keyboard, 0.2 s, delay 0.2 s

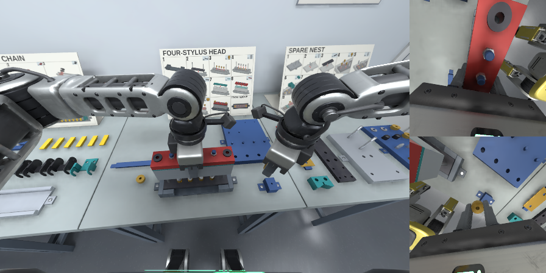R 174 325 182, 0 100 0, 63 0 78, 25. L -31 323 189, 0 100 0, 8 0 -100, 44. Base. Head 0 48. Camera 1307, 0 74 67, 100 0 0

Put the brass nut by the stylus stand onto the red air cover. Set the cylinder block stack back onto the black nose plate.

R> x25 L> f11 x10
